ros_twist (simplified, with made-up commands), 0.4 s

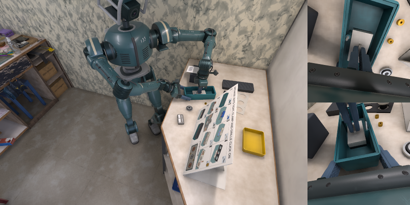R 329 267 17, 36 81 -46, 91 -41 0, 80. L 360 335 42, 0 -1 -100, 91 -41 1, 5. Base. Camera 987 -227 830, -63 23 -74, 40 91 -6

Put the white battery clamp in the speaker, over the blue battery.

right_twist: {linear: {x: 0.001, y: 0.002, z: -0.010}, angular: {x: 0.00, y: 0.00, z: 0.00}}
right_gripper: {position: 0.070}
left_twist: {linear: {x: 0.000, y: 0.000, z: 0.040}, angular: {x: 0.00, y: 0.00, z: 0.00}}
left_gripper: {position: 0.000}
cmd_vel: {linear: {x: 0.000, y: 0.000}, angular: {z: 0.000}}
